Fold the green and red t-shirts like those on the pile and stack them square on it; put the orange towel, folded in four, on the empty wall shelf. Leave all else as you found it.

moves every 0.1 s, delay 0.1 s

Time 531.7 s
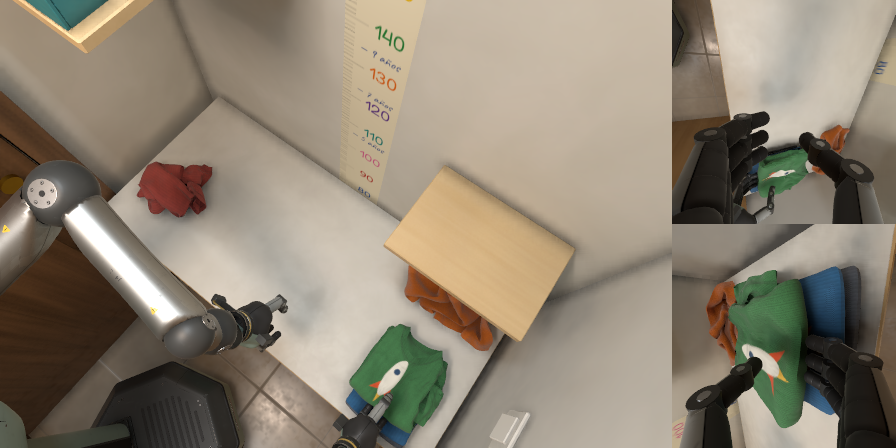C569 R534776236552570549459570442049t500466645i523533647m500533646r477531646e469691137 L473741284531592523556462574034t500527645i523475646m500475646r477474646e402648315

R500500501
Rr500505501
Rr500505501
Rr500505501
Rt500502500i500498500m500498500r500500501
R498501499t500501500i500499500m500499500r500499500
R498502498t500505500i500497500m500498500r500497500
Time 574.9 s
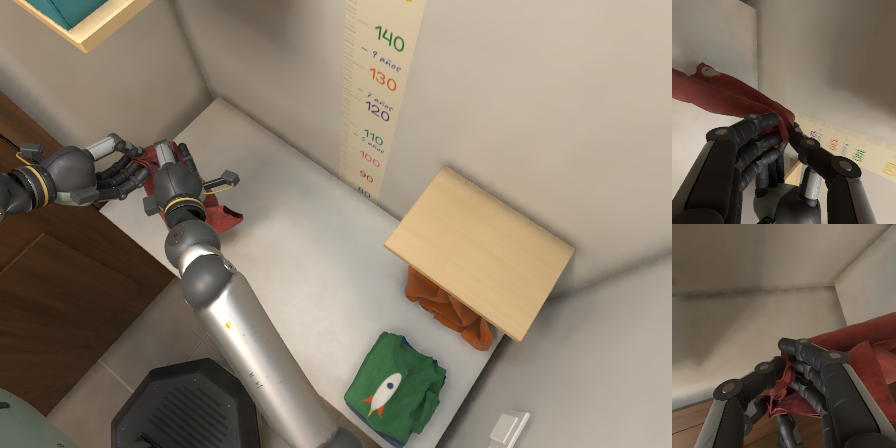C569 R433669345462535586514594468000t500494642i523503644m500512647r477505645e504657223 L420662339548562562538421549010t500515645i523485646m500487646r477487646e314612310

Lt500504500i500497500m500496500r500496500
Lt500504500m500496500r500496500
Lr500496500
Lt500501500i500499500m500499500r500499500
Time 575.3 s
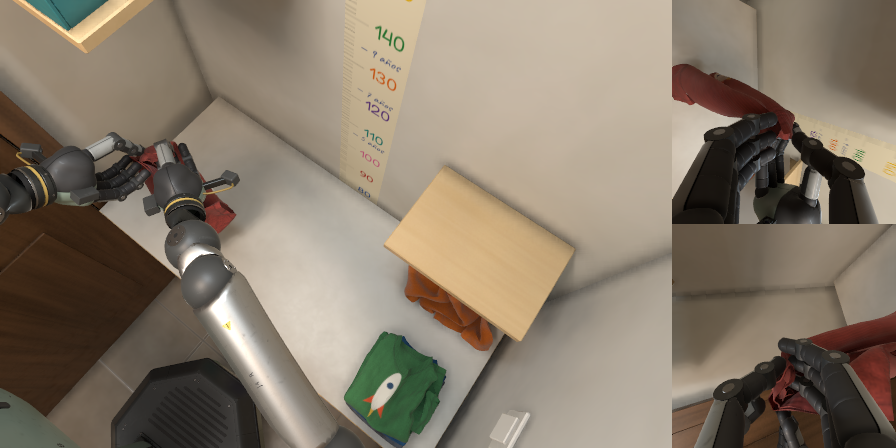C569 R433669345462535586514594468000t500494642i523503644m500512647r477505645e504657223 L420662339548562562538421549018t500519645i523483646m500483646r477483646e314612310

Lt500503500i500497500m500497500r500497500
Lt500503500i500497500m500497500r500497500
Lr500497500
Lt500501500i500499500m500499500r500499500
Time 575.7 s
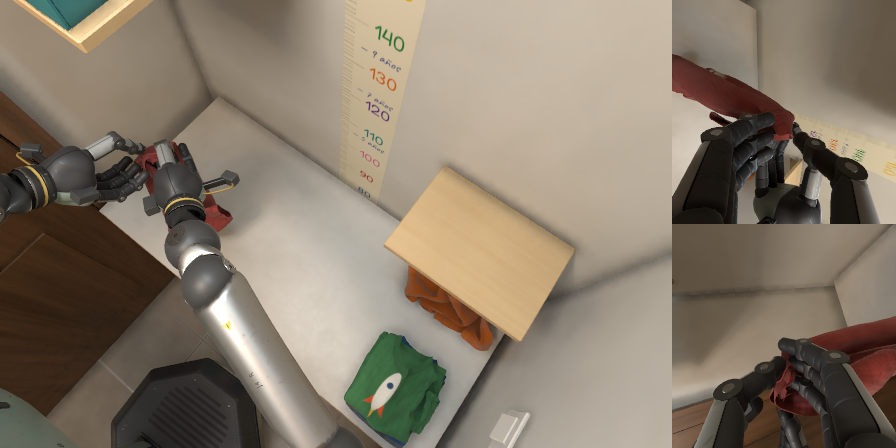C569 R433669345462535586514594468000t500494642i523503644m500512647r477505645e504657223 L420662339548562562538421549024t500521645i523480646m500480646r477480646e314612310

R502499499 L497496495t500502500i500498500m500499500r500498500
R508499499 L493491491t500501500i500499500r500499500
R514499498 L490487486t500503500i500498500m500498500r500498500
R519498498 L488484483t500501500i500499500m500499500r500499500e490493489
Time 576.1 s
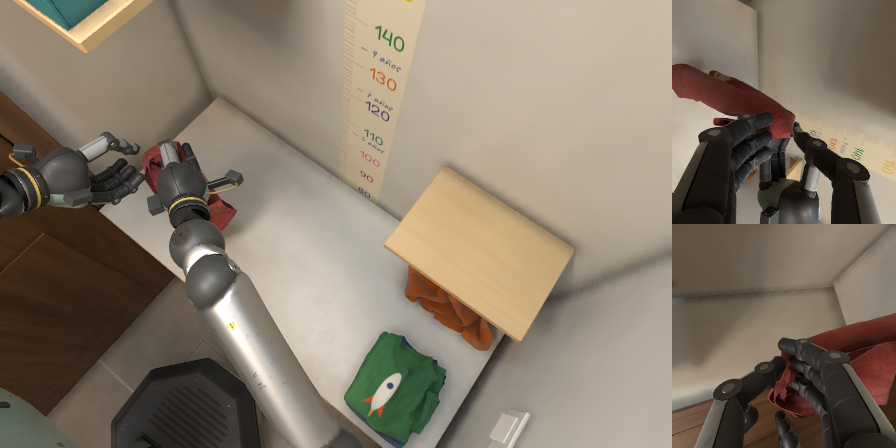C569 R435669345462535586514594468000t500494642i523503644m500512647r477505645e504657222 L418659337548562562538421549026t500523645i523479646m500479647r477479647e313611309

R521498498 L490488486498498497500t500502500i500498500m500498500r500498500
R522498497500501500500e505501489 L496494493495495492500t500501500i500499500m500499500r500499500
R521499496500502500500e504499489 L501499498492494489500t500502500i500498500m500498500r500498500
R521499497 L503501498491493489500t500501500i500499500m500499500r500499500
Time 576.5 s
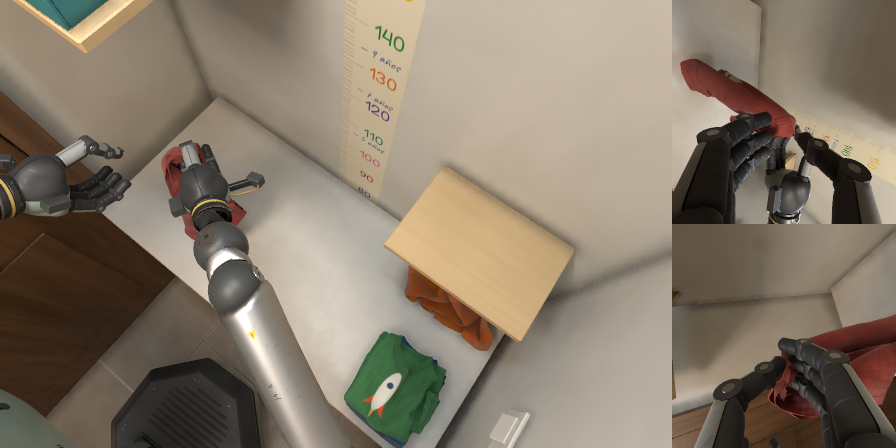C569 R445669344463535586514594468000t500494642i523503644m500512647r477505645e506658218 L415655332551561561529421554029t500525645i523477646m500477647r477477647e308610306

R520498496500502500500 L505501496491493488500t500502500i500499500m500498500r500499500
R520497494 L506501493491493488500t500501500m500499500
R519496494499501500500 L507503492491493488500t500501500i500499500m500499500r500499500
R520496494499502500500 L509504492491493487500
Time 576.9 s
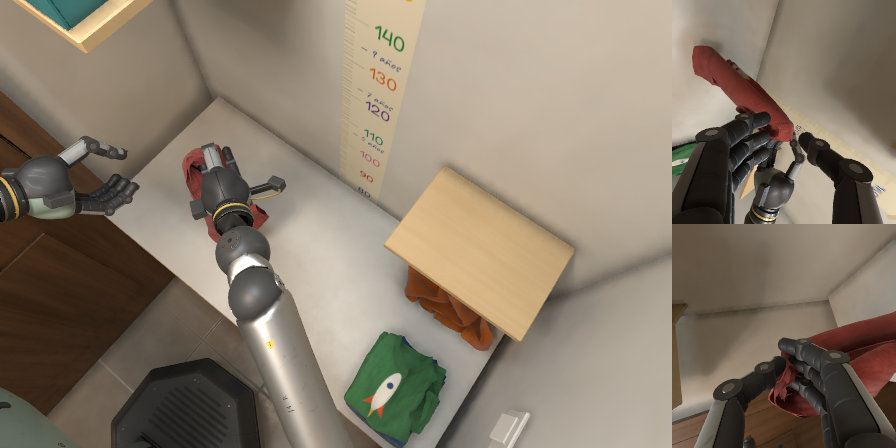C569 R454668343465535587513594467000t500494642i523503644m500512647r477505645e508658213 L418656330555560558509426567033t500526645i523476647m500476647r477476647e308612308

R520496494 L511506493491493488500t500501500i500498500m500499500r500498500
R520497495500502499500 L513508492491493488500t500500499i500499500m500499500r500499500
R520496494 L515510491491493488500t500502500i500499500m500499500r500499500e513499504
R519495493499502500500 L516512490490493488500t500501500
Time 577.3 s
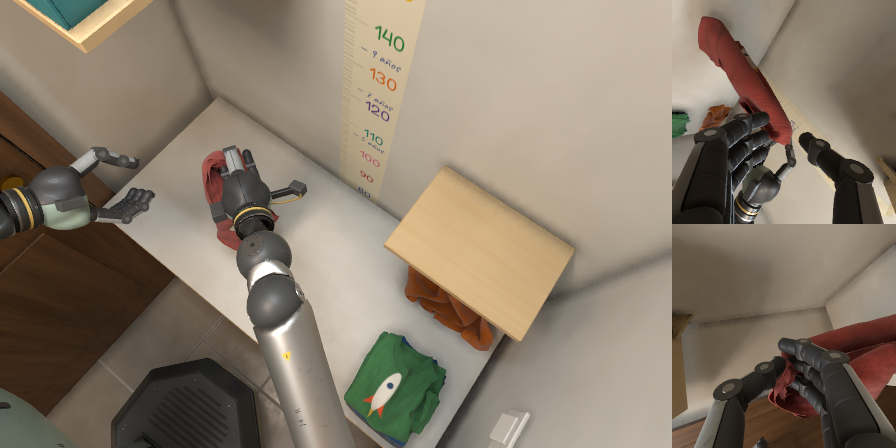C569 R463667341468536588513593466000t500494642i523503644m500512647r477505645e510658208 L423660327560557557487437576034t500526645i523475647m500475647r477475647e311613310

R518494492499502500500 L518514490491493488500t500502500i500499500m500499500r500499500
R518494492500502500500 L520517490491493488500t500501500
R519495492500502500500 L521520490491493488500t500502500i500498500m500498500r500498500
R519495491 L523524490491493487500t500501500i500499500m500499500r500499500
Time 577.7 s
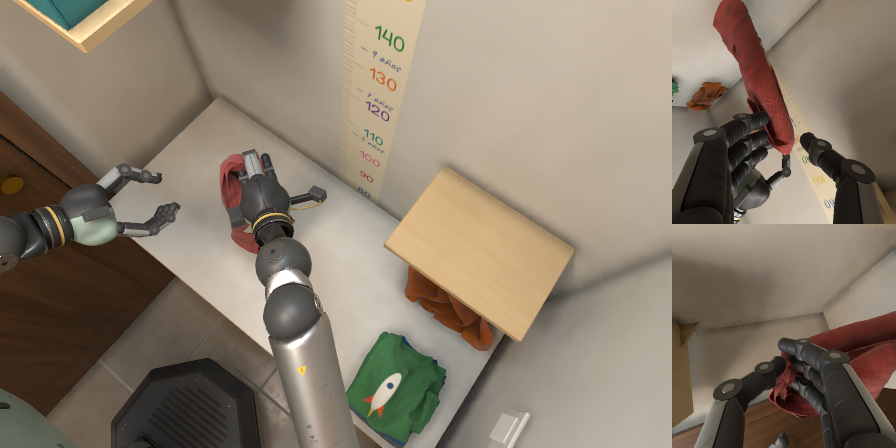C569 R472665338470536588511593465000t500494642i523503644m500512647r477505645e511658204 L432667324563553556468452582036t500528645i523474647m500474647r477474647e320613312

R517494490499501500500 L525526491491493488500t500501500i500499500m500499500r500499500e536504504
R516493489499502499500 L527529490491493488500t500501500i500499500m500499500r500499500
R513494490500502499500 L524528491492493489500
R510496493 L518523493494495492500
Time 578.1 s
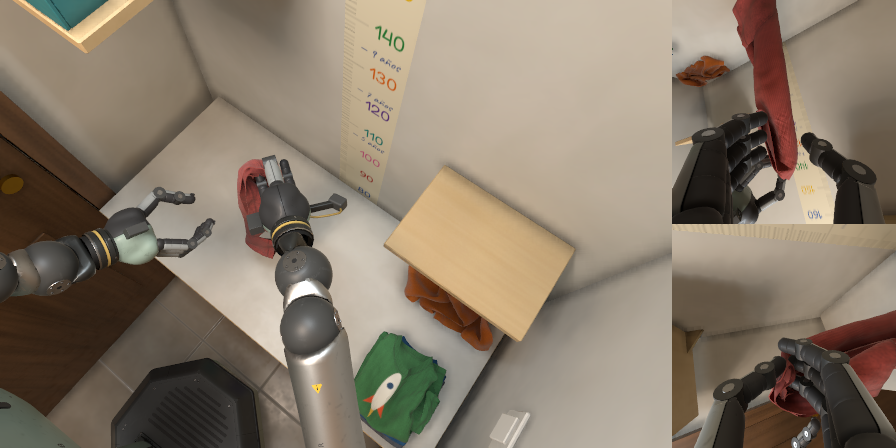C569 R480663334472538589511593464000t500494642i523503644m500512647r477505645e512657199 L444679320567549556452470583038t500529645i523473647m500473647r477473647e336615314

R505496496 L511514497496497495500
R500497498 L503505499
hold
hold
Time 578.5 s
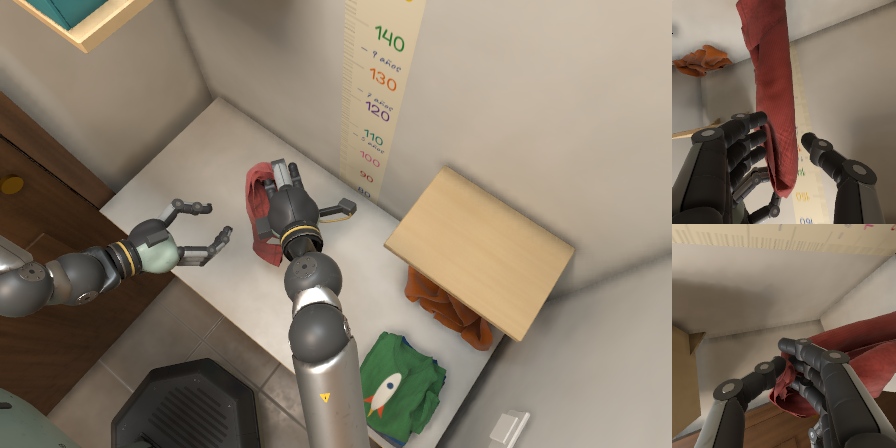C569 R483662332473537589511593464000t500494642i523503644m500512647r477505645e512658197 L449684319567547557447477582039t500529645i523472647m500472647r477472647e345617314

hold
hold
hold
L499499500
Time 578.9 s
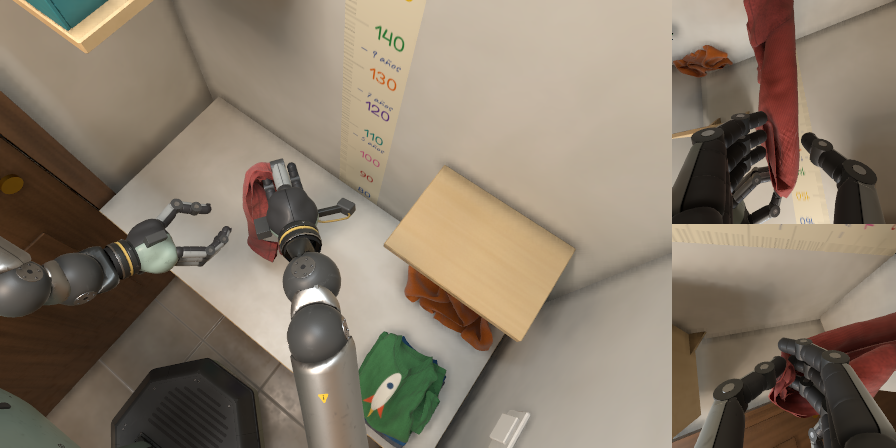C569 R483662332473537589511593464000t500494642i523503644m500512647r477505645e512658197 L449684319567547557447477582039t500529645i523472647m500472647r477472647e345617314

hold
hold
hold
hold
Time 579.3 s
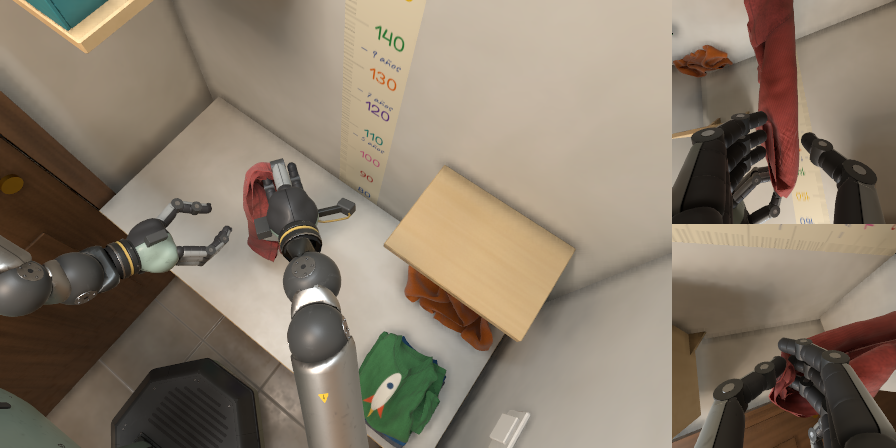C569 R483662332473537589511593464000t500494642i523503644m500512647r477505645e512658197 L449684319567547557447477582039t500529645i523472647m500472647r477472647e345618315

hold
hold
hold
hold
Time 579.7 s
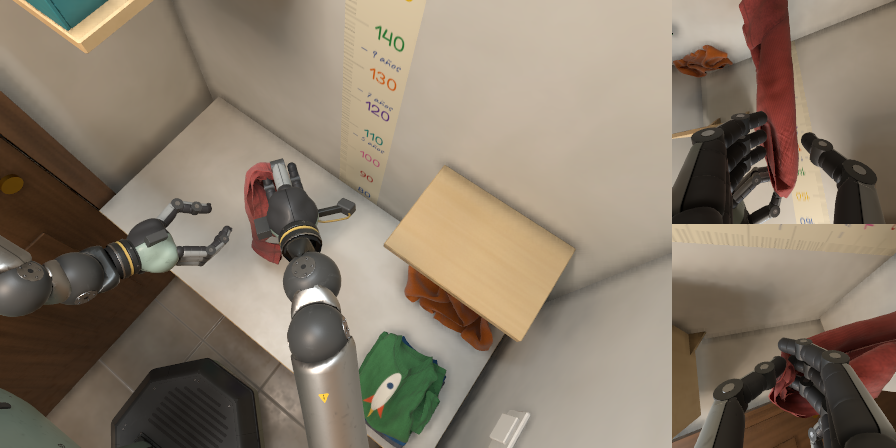C569 R483662332473537589511593464000t500494642i523503644m500512647r477505645e512658197 L449684319567547557447477582039t500529645i523472647m500472647r477472647e345618315

hold
hold
hold
hold
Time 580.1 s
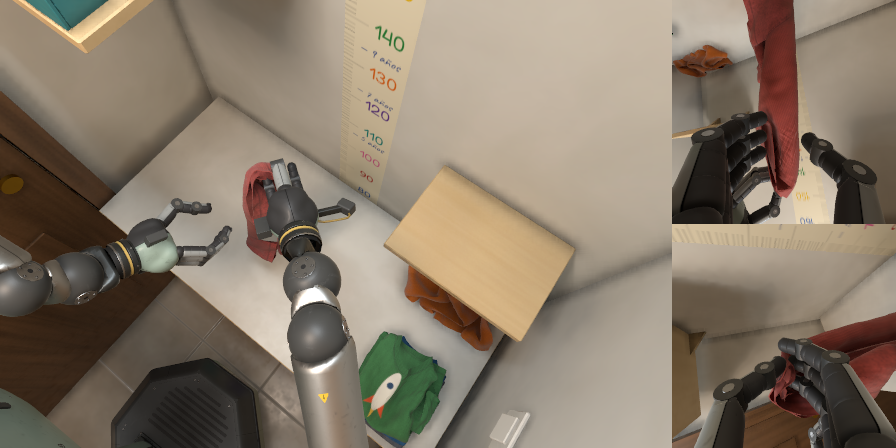C569 R483662332473537589511593464000t500494642i523503644m500512647r477505645e512658197 L449684319567547557447477582039t500529645i523472647m500472647r477472647e345618315

hold
hold
hold
hold
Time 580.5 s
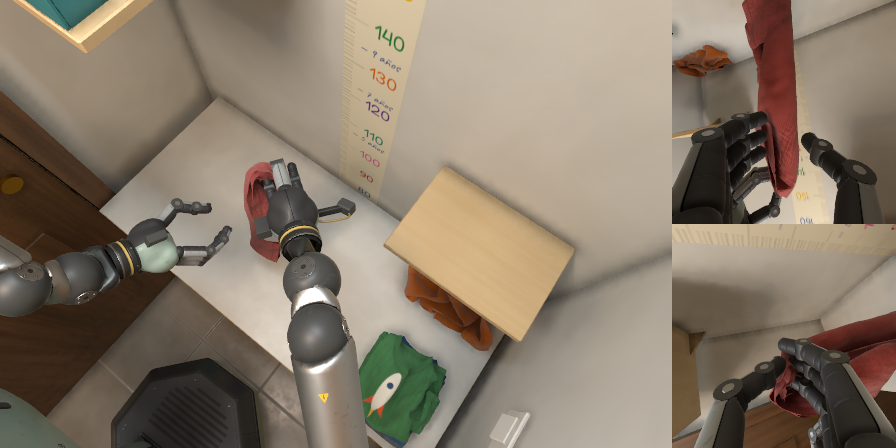C569 R483662332473537589511593464000t500494642i523503644m500512647r477505645e512658197 L449684319567547557447477582039t500529645i523472647m500472647r477472647e345618315

hold
hold
hold
hold
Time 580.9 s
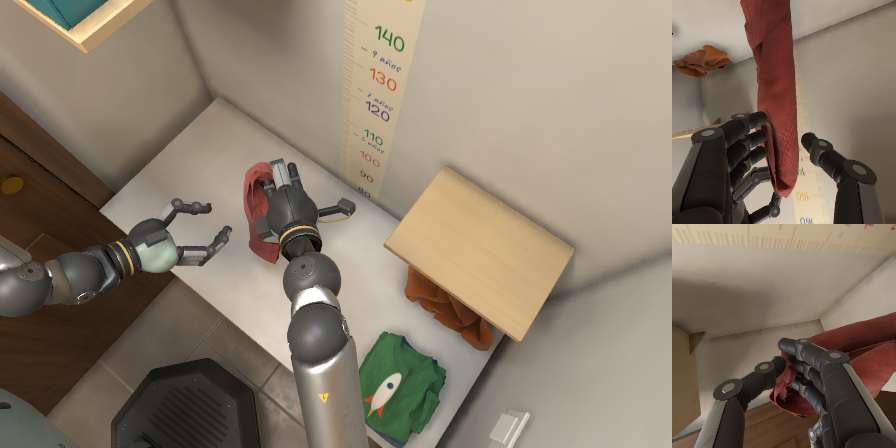C569 R483662332473537589511593464000t500494642i523503644m500512647r477505645e512658197 L449684319567547557447477582039t500529645i523472647m500472647r477472647e345618315

hold
hold
hold
hold
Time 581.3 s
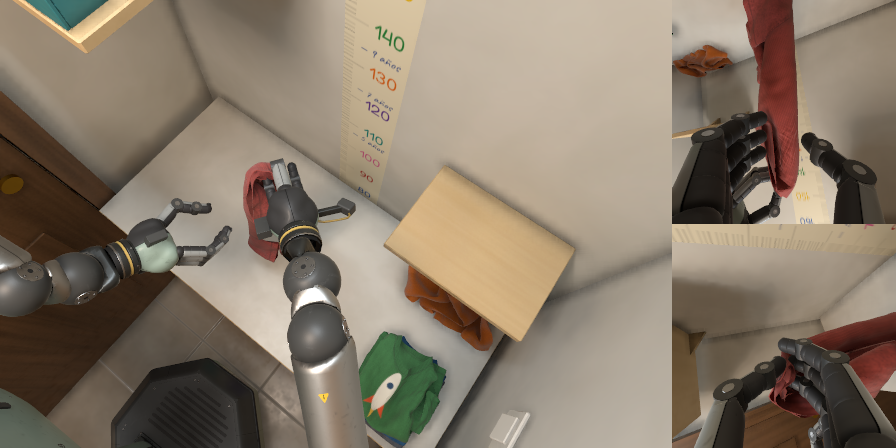C569 R483662332473537589511593464000t500494642i523503644m500512647r477505645e512658197 L449684319567547557447477582039t500529645i523472647m500472647r477472647e345618315

hold
hold
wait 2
L499499500500500499500m500501500r500501500
L502499500499502497500t500499500i500501500
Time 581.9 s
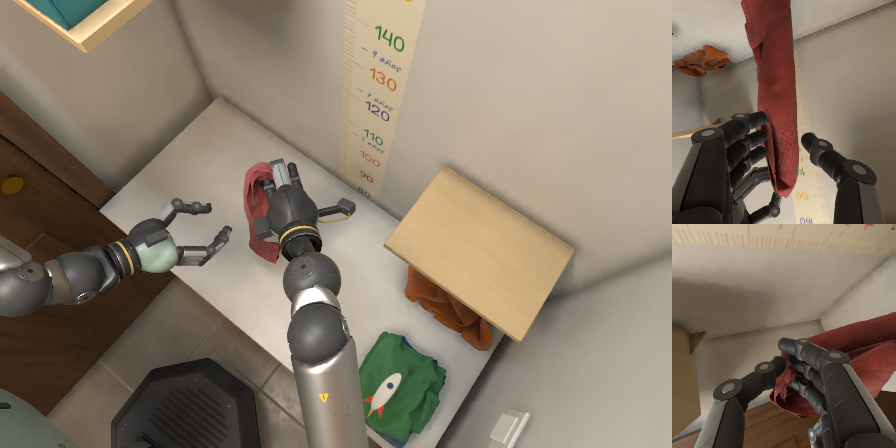C569 R483662332473537589511593464000t500494642i523503644m500512647r477505645e512658197 L449684319567547557447477582039t500529645i523472647m500472647r477472647e345618315

L506499501497503495500t500498500i500502500m500502500r500502500
L511499502496505493500i500501500
L515499503495506490500t500494498i500503499m500504499r500503499
L516499504494507489500t500498500i500503500m500503500r500503500e484526520
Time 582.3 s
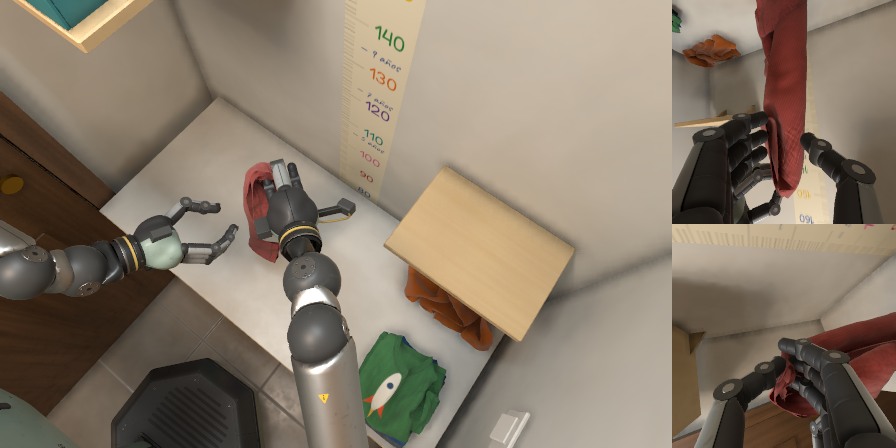C569 R483662332473537589511593464000t500494642i523503644m500512647r477505645e512658197 L454684320574544550451485586036t500528645i523474647m500474647r477474647e342622319

L516499503495507489500i500501500m500501500r500501500
L513498502496506491500t500495499i500503499m500503499r500503499
L508499502497504493500t500498500i500502500m500502500r500502500
L503498500t500497500m500502500r500502500
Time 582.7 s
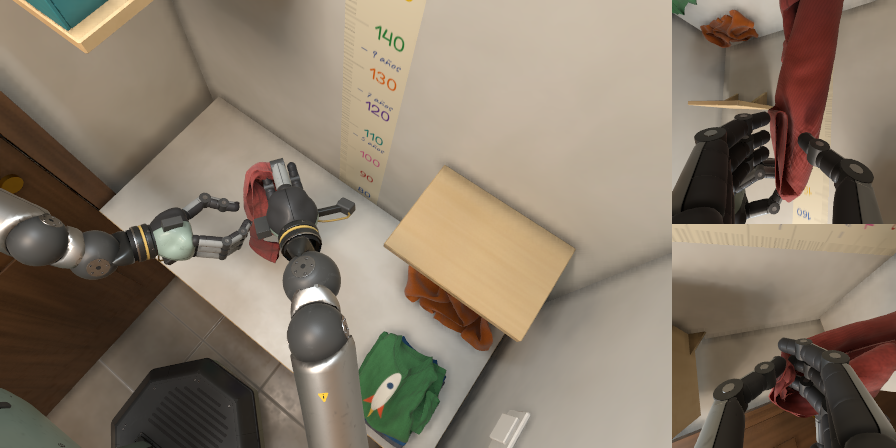C569 R483662332473537589511593464000t500494642i523503644m500512647r477505645e512658197 L461684321584536541457498590029t500524644i523476646m500477646r477477646e337632326

Lt500493498i500504499m500504499r500504499
Lt500501500i500499500m500499500r500499500
Lt500502501i500500501m500499501r500500501
Lr500499501
hold
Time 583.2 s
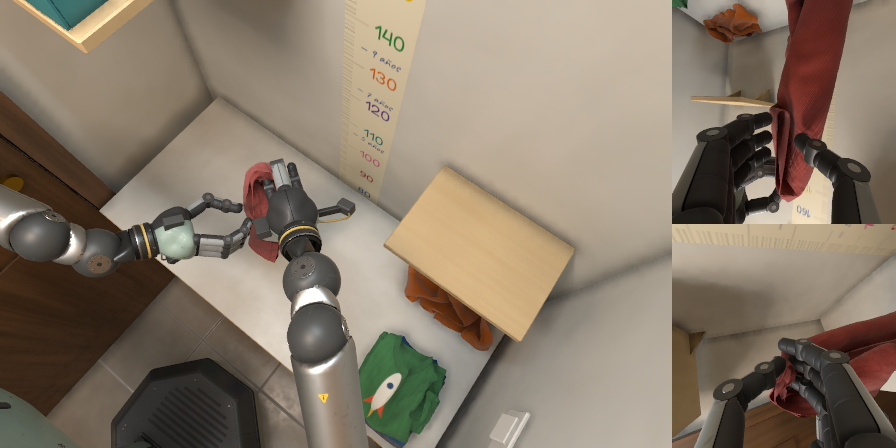C569 R483662332473537589511593464000t500494642i523503644m500512647r477505645e512658197 L461684321585534540458500591027t500523644i523477646m500478647r477478647e335634328

L498500500
hold
hold
hold
L501500499m500501500
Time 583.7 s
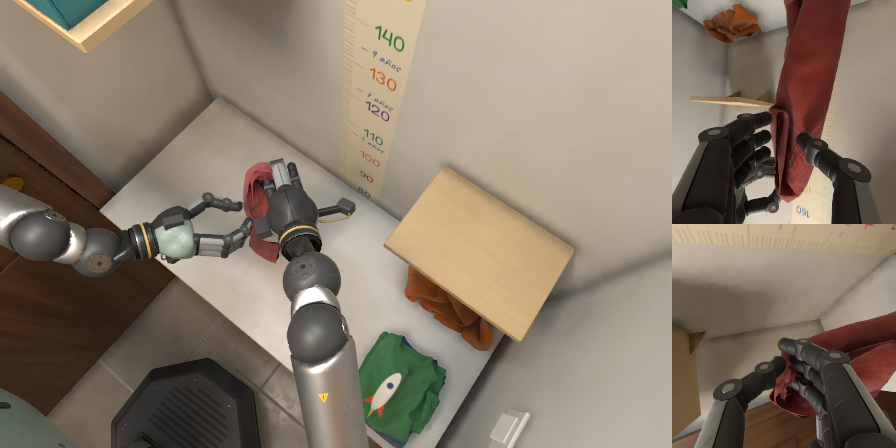C569 R483662332473537589511593464000t500494642i523503644m500512647r477505645e512658197 L461684321585534540458500591028t500524645i523478647m500478647r477478647e335635328

L503501500i500501500
L506502501t500499500r500501500
L509503501t500498500i500502500m500502500r500502500
L510503501t500497499i500502499m500503499
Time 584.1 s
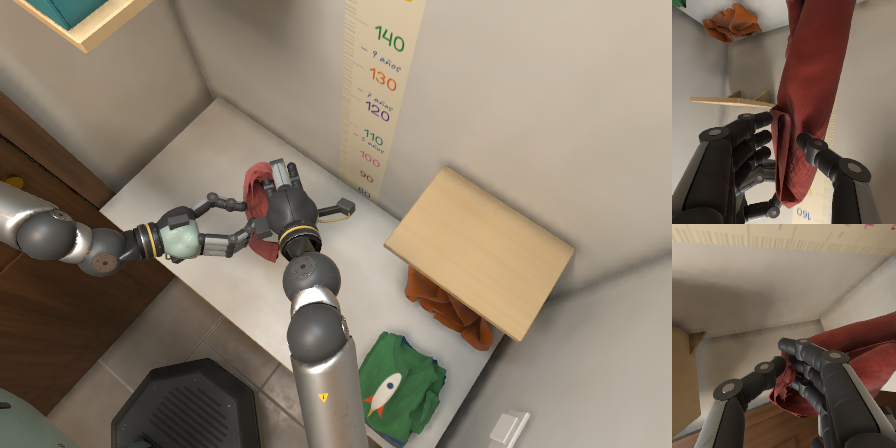C569 R483662332473537589511593464000t500494642i523503644m500512647r477505645e512658197 L464685322585534540458500591027t500523645i523478647m500478647r477478647e337635328

L509503500t500499500i500501500m500501500
L507501501t500499500
L504501500
L501500500
